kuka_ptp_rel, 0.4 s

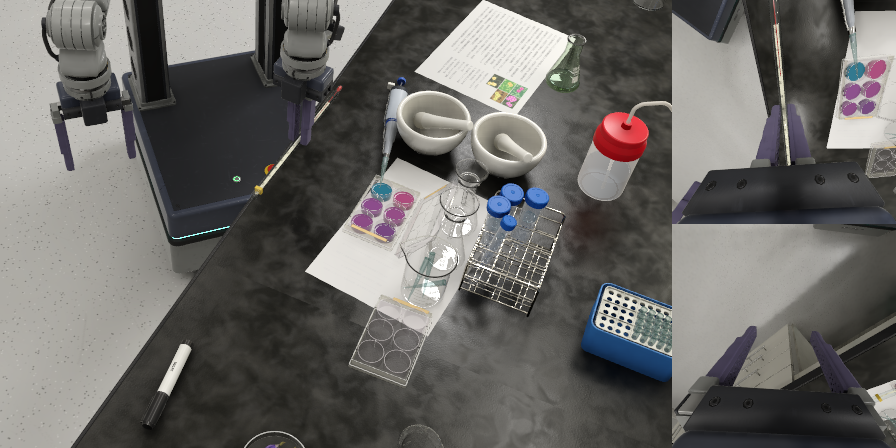R joints 20 122 147 0 -90 -20, 680 -397 96, 0 0 -100, 0 100 0, 80. L joints -21 145 175 0 -90 -26, 720 -93 96, -1 0 -100, 73 68 0, 10. Torso joints 646. Camera 1642 -462 1035, -59 29 -76, 36 93 8

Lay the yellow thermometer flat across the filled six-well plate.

L: PTP_REL {A1 3.26, A2 12.4, A3 12.1, A4 -0.11, A5 -0.03, A6 -10.80}
L: GRIP(6.9)
